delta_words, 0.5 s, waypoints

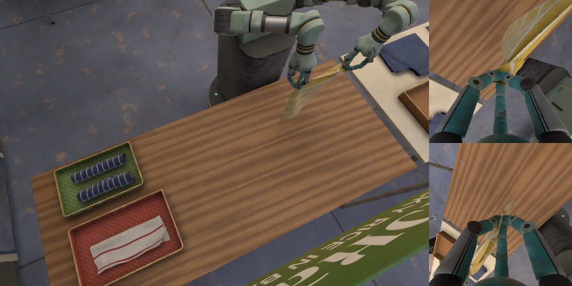R 338 823 580, 12 95 -28, -39 31 87, 0, tips 0 -6 148, 7 6 148, -5 7 148. L 553 824 676, -26 96 -5, -95 -26 -15, 0, tips 0 7 148, 7 0 147, -8 -5 149. Base. Camera 1203, 0 93 37, 100 -1 0

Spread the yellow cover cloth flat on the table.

R right 0 open 21t500520487i476484481m522483481 L right 0 open 21t500480488i475510482m527516480 B500500500
